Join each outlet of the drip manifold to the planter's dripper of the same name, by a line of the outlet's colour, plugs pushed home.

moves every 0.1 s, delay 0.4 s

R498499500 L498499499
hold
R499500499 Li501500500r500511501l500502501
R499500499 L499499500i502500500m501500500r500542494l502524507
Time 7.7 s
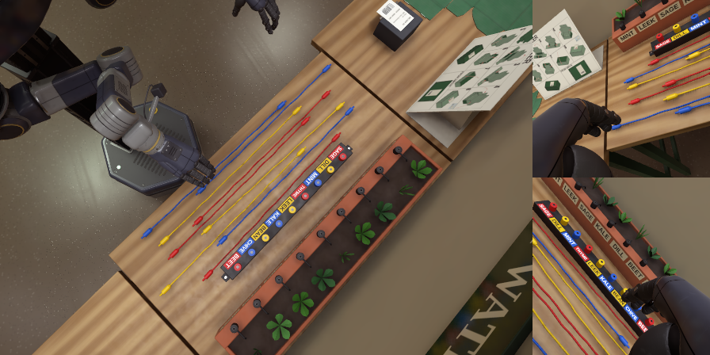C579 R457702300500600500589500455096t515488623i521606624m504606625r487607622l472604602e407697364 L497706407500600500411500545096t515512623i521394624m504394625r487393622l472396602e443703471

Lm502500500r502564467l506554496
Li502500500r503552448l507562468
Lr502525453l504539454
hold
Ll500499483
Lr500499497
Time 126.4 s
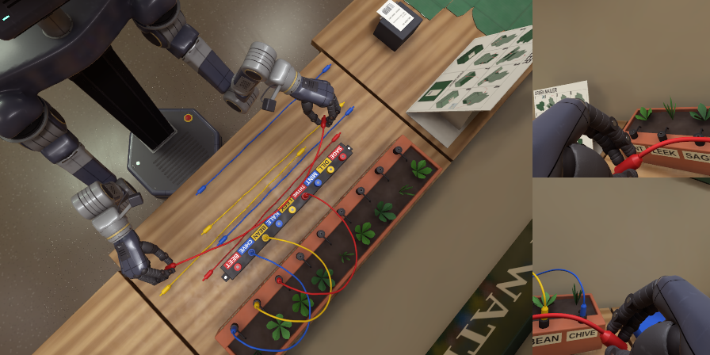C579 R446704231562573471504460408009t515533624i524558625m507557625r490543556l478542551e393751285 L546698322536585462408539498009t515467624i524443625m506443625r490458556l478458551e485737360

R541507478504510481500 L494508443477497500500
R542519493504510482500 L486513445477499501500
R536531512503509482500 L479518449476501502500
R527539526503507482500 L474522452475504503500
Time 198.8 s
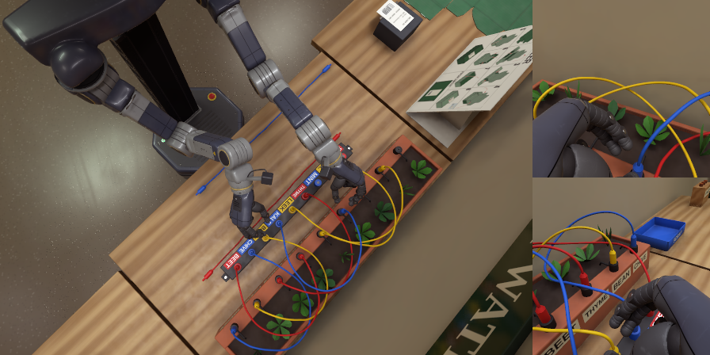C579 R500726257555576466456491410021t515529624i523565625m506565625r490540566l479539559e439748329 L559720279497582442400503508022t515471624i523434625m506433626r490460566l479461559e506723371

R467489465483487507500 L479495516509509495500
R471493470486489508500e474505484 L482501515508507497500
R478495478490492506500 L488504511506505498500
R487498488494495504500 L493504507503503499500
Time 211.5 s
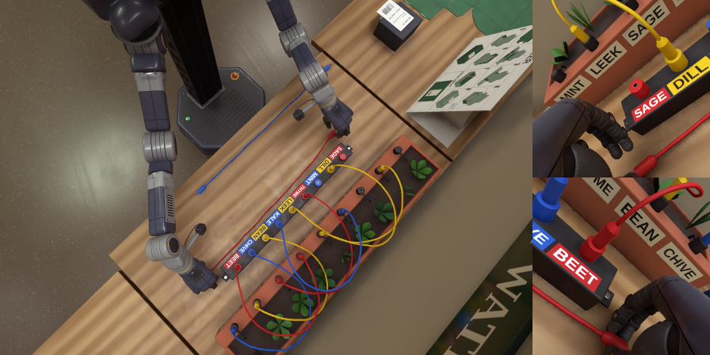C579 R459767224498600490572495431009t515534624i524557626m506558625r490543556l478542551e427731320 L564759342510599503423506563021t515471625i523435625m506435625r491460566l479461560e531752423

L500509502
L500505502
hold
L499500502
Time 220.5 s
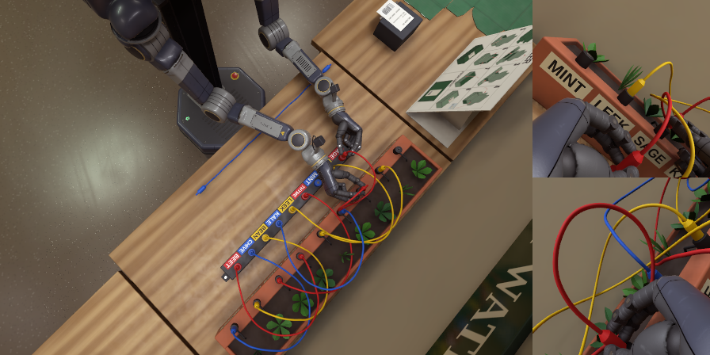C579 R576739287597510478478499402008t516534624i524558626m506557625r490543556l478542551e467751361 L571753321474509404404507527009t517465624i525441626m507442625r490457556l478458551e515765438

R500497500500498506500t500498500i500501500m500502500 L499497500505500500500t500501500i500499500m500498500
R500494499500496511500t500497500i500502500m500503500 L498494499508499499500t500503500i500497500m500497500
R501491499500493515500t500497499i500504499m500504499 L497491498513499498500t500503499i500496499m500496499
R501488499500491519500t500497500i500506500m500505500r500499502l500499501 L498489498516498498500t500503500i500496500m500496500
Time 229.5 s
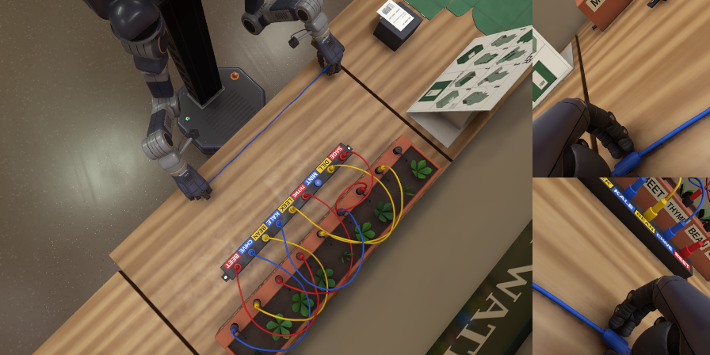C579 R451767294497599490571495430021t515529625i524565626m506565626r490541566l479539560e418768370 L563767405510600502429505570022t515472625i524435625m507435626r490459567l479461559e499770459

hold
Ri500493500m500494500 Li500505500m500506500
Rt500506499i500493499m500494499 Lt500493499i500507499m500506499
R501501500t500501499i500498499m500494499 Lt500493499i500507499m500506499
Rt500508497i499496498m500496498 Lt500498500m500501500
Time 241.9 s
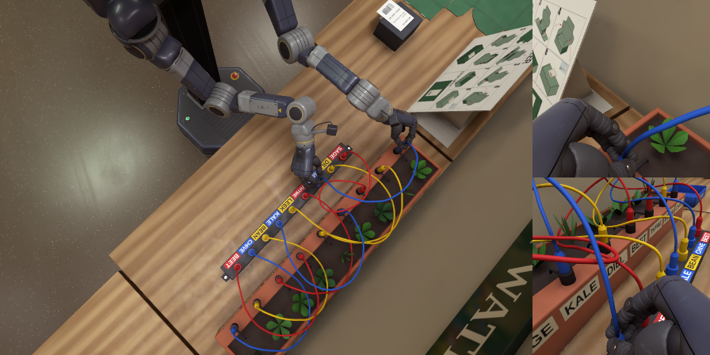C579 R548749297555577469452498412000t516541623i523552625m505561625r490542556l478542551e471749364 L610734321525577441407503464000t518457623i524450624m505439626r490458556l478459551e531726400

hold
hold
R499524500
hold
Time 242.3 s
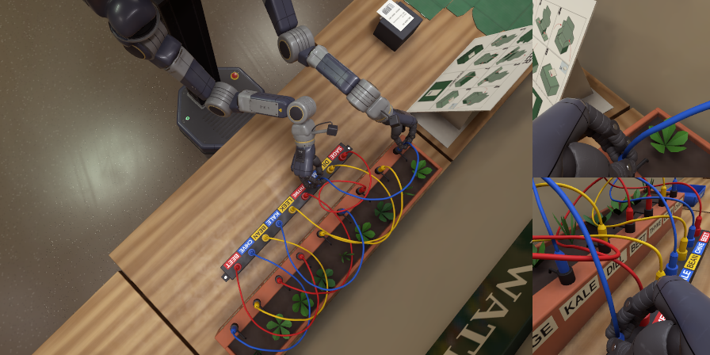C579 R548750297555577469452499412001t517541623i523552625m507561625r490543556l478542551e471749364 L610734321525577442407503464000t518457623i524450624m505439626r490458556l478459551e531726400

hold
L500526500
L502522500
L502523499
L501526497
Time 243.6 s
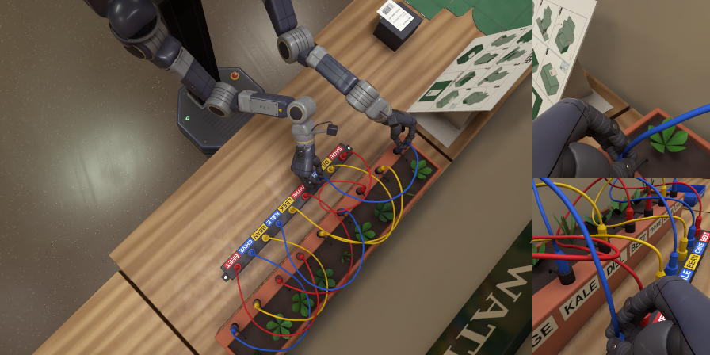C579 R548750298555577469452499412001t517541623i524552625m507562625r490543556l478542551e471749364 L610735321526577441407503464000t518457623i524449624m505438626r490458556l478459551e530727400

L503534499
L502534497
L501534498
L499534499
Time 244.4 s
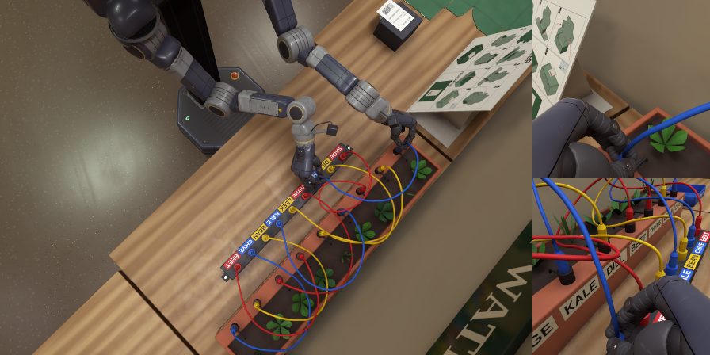C579 R548749298555577469452499412001t517541623i524552625m507562625r490543556l478542551e471749364 L610735321525577441407503464000t518456623i524449624m505438626r490458556l478459551e531727400

L501529500
L503525500
L502528499
L501533497
L499536497
L496539497
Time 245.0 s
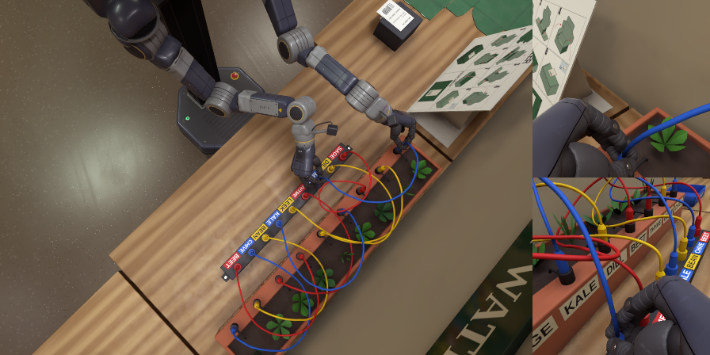C579 R548750298555577469452499412001t517541623i524552625m507562625r490543556l478542551e471749364 L610735321525577442407503464000t518457623i524449624m505438626r490458556l478459551e531726400

L496541499
L497538502
L499538503
L501538504
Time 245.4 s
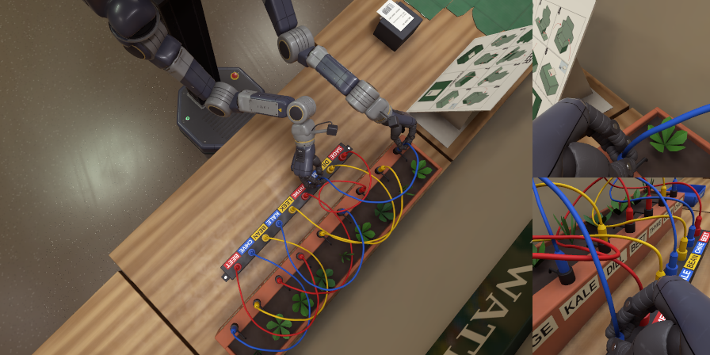C579 R548749298555577469452499412000t517541623i524552625m507562625r490543556l478542551e471749364 L610735320525577441407503464000t518456623i524449624m505437626r490458556l478459551e530727400

L502537503
L503537502
L503537500
L502537499
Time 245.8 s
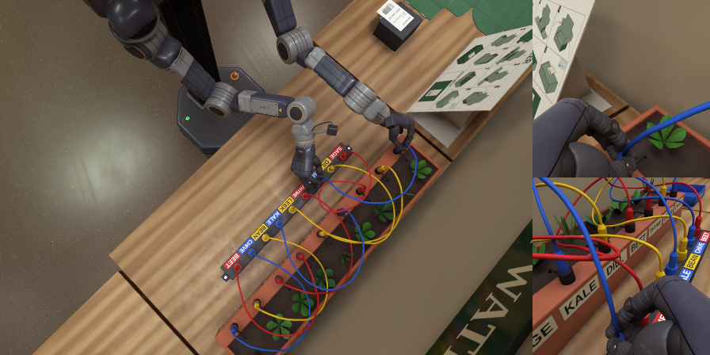C579 R548750298555577469452499412001t517541623i524552625m507562625r490543556l478542551e471749364 L609736320526576441407504464000t519456623i525448625m505436626r490458556l478459551e530728400

L501537500
L500537501
L500537502
hold
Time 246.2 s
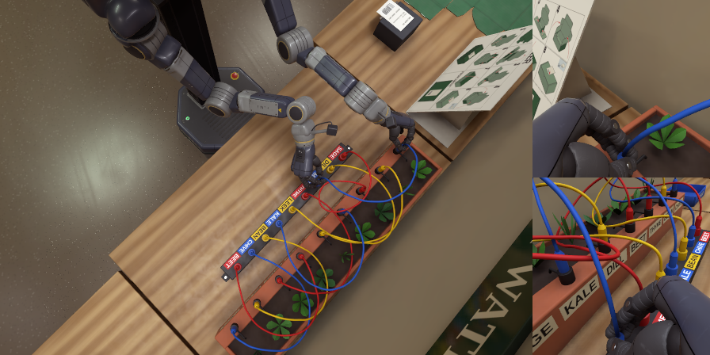C579 R548749298555577469452499412001t517541623i524552625m507562625r490543556l478542551e471749364 L610736320526577441407504464000t519456623i525448624m505437626r490458556l478459551e530727400

hold
R500512500t504536479i495482491m498478489r500500501l500500501 L500518501t502466478i494517491m500525488r500499500l500499500
R499500500t501518491i498494496m499488494r500498503l501499503 L500501502t499484492i497506496m501515494r500500503l500500502
R497491502t499496500i500507500m499499499r500497505l501498507 L498490505t497507500i499493500m501503498r500502508l501502506
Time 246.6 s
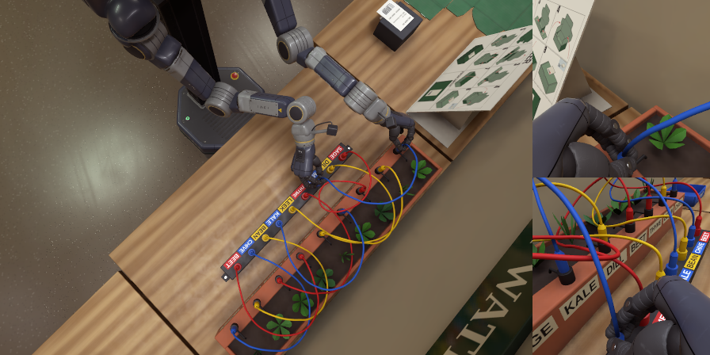C579 R548749298555577469452499412001t517541623i524552625m507562625r490543556l478542551e471749364 L610736320526577441407504464000t519456623i525448624m505437626r490458556l478459551e530728400

R493481504500499501500t498488501i501513501m499504500r500498509l500498504 L495478510500500501500t496515501i499487501m500498499l501502507
R486464506497495500500t499487501i501513501r500499507 L490461518500503496500t496516501i500486501r500501503
R481457508495491501500t499489502i499509501l500500502 L484454524501506492500t498512502i499489501r500500502l500500503
R482463505492485504500t500496501i499503500r500500502e492502490 L484464524504510488500t500504501i499496501r500500502
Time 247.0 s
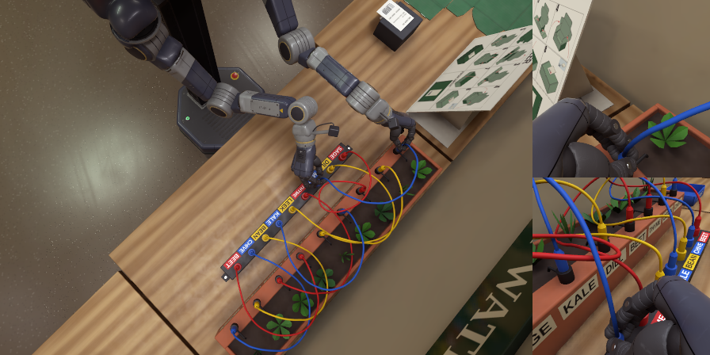C579 R548749297553580471452500412001t517540623i524552624m507561625r490542558l478541553e472748364 L610735320522580444407501464000t518457623i525448624m506437626r490458558l478459552e531725399

R485471500489480506500i499500500 L485476522506513485500i499500500
R485475498487480507500t500501500i500499500l500500502 L483485522508515485500i500503500r500500502
R483475500486480509500 L480489524509515486500t500499500
R479475500486481511500l501500501 L477496527510515488500
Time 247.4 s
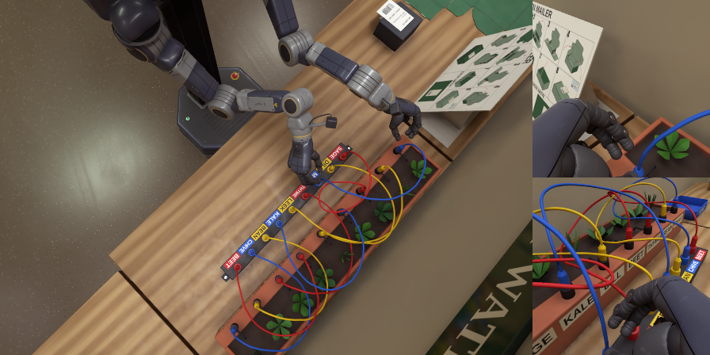C579 R542734300554579472461494408022t515528624i524566625m506565625r490540565l478539557e471748362 L606719328525579444405509470023t514472624i524433625m506435625r490460564l479461559e529730401

R475478499486482512500 L475503529511515490500
R472487498486482514500 L476509528513516492500
R469497499487483515500 L478513527515516493500
R469505500490484517500 L478515526516517494500
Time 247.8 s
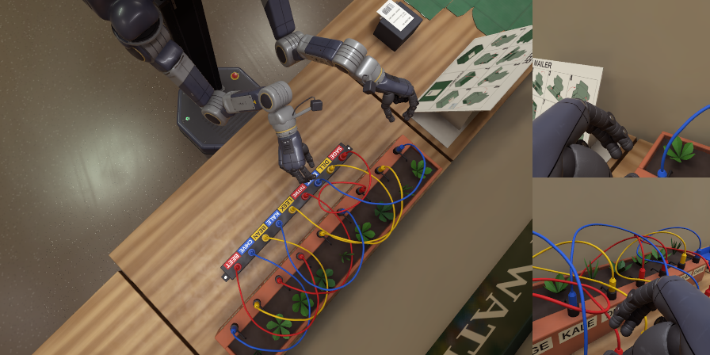C579 R535722299552581473493472404022t515528624i524565625m506565625r490540566l478539559e465751357 L598713338531579447406533494022t515472625i524435625m506435625r490460566l479461559e527742409

R469510501492484518500 L478516526518517495500
R472514501494483519500 L479516525519516496500
R474516501496484519500 L480517524519516497500
R472519501498486517500 L479520525519515497500
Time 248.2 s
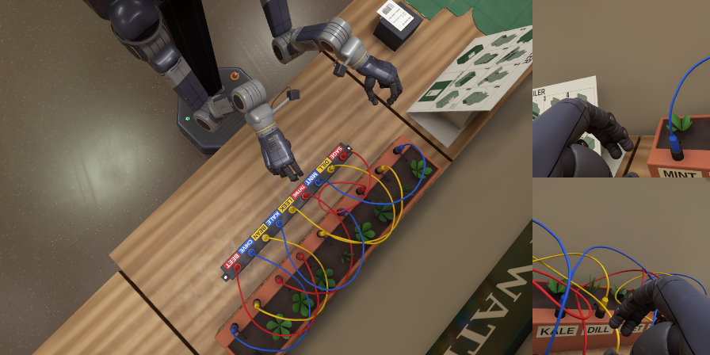C579 R522718299541586469526456414022t515528624i524565625m506565625r490540566l479539559e457754353 L588717351530585457413543525021t515471625i524435625m506435625r490460566l479461559e526751418

R471522502500488514500 L478521527516512497500
R475519502500493508500 L480519524510507498500
R481515502500498503500 L485514518
R490508501 L493508510
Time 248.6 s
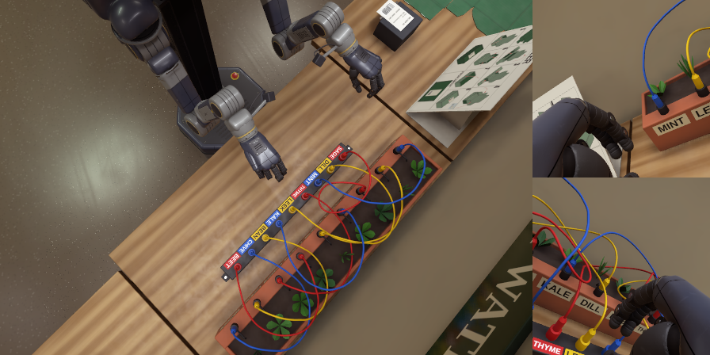C579 R509725299523593470557462427022t515528624i524565625m506565625r490540566l479539559e450756351 L579725363528593475426537557021t515471625i524435625m506435625r490460566l479461559e526755424

L498503504
R500500500
hold
hold
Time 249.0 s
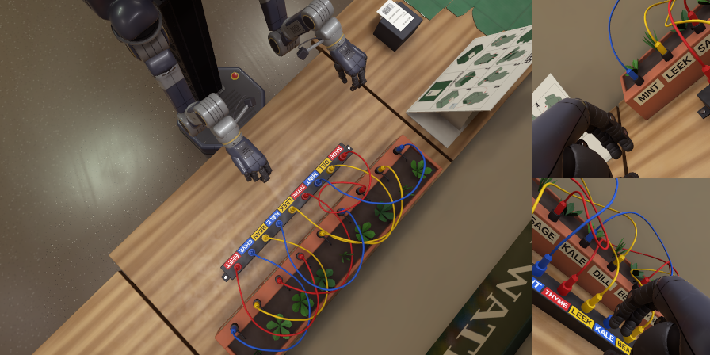C579 R499733300516595472567469433022t515528624i524565625m506565625r490540566l479539559e444760353 L571732372529595484433531567021t515471625i524435625m506435625r490460566l479461559e522760430

hold
R499500502
L499501500
hold
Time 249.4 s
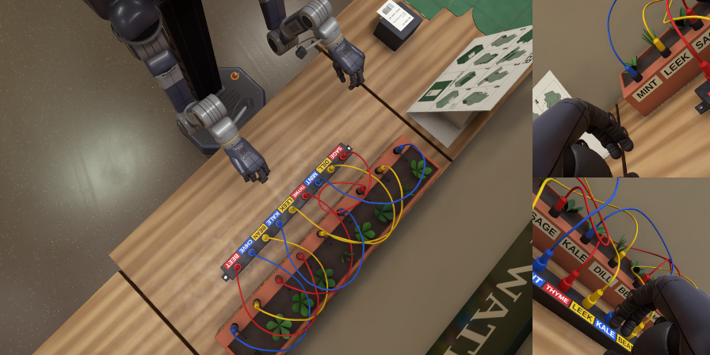C579 R499733299516595472567469433022t515528624i524565625m506565625r490540566l479539559e444759353 L571733373528595484433531567021t515471625i524435625m506435625r490460566l479461559e522760430

hold
hold
hold
hold
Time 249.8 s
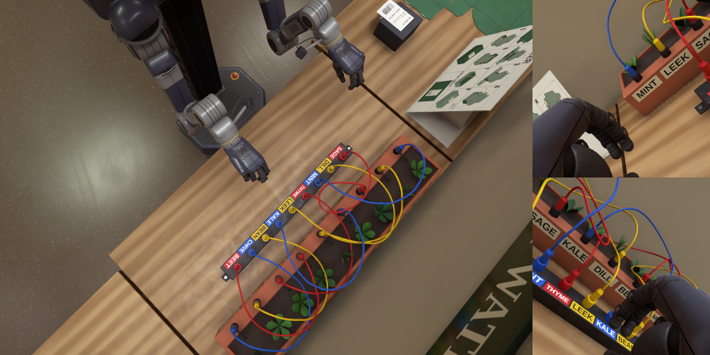C579 R499733300516595472567469433022t515528624i524565625m506565625r490540566l479539559e444760354 L571733372528595484433531567021t515471625i524435625m506435625r490460566l479461559e522760430

hold
hold
hold
hold
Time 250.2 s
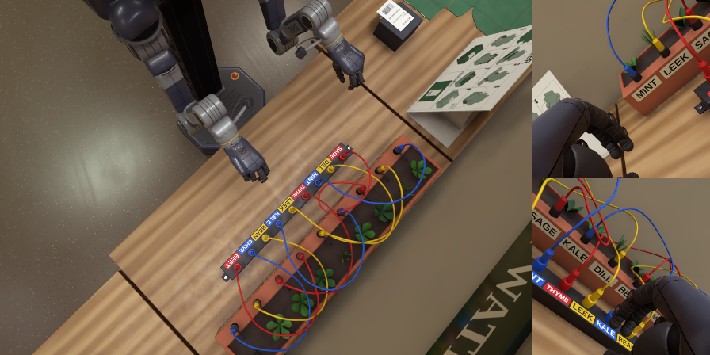C579 R499733300516595472567469433022t515528624i524565625m506565625r490540566l479539559e444760354 L571733372528595484433531567021t515471625i524435625m506435625r490460566l479461559e522760430

hold
hold
hold
hold
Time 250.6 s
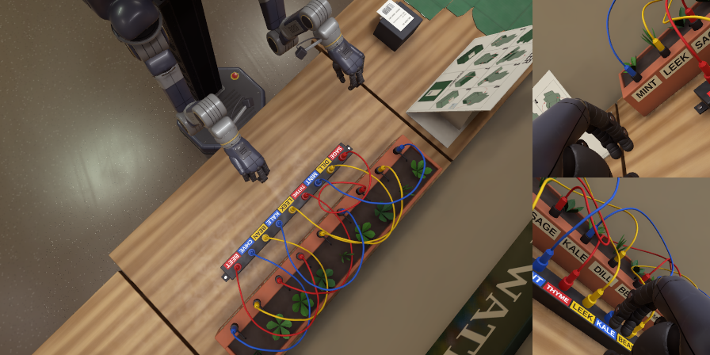C579 R499733300516595472567469433022t515528624i524565625m506565625r490540566l479539559e444760354 L571733372528595484433531567021t515471625i524435625m506435625r490460566l479461559e522760431

done
